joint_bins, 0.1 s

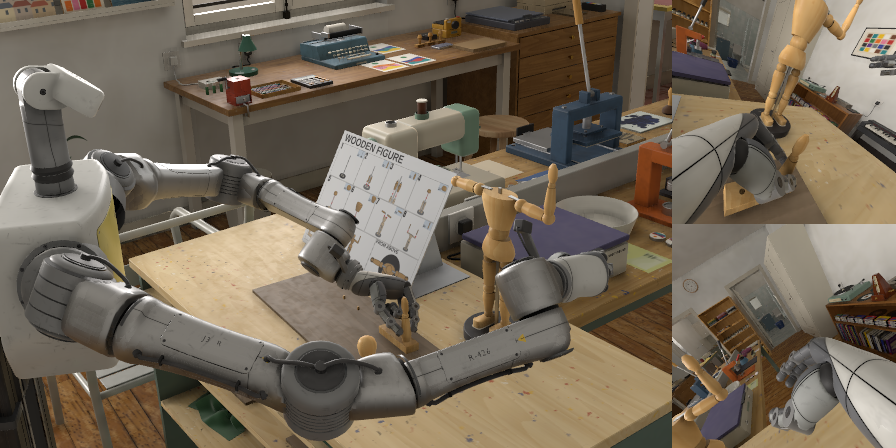R joints 64 44 -43 51 -63 36 -157, 872 -155 281, 14 91 -39, 99 -15 0, 39, tips 14 23 134, 26 78 136, 7 78 135, -11 43 71. L joints 48 57 -59 105 -147 28 -70, 649 85 53, 17 -80 -57, -98 -21 0, 5, tips 16 -35 134, 17 -64 135, 7 -48 73, -11 -44 65. Torso joints 684. Base. Camera 328 -1374 939, 12 91 -40, 99 -15 -5

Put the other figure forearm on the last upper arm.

128 128 128 128 128 128 128 95 128 128 128 128 128 128 128 128 128 128 128 128 129 129 128 129 129 128 128 0 128 128 128 128 128 128 128 128 128 128 128 127 128 128 128 128
